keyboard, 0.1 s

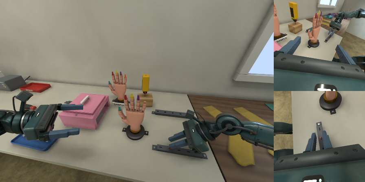R 150 414 250, -70 71 12, 17 1 99, 20. L -212 276 260, 92 22 32, 32 0 -95, 110. Base. Camera 476, 0 53 85, 100 0 0

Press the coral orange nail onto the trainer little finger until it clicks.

R> f3
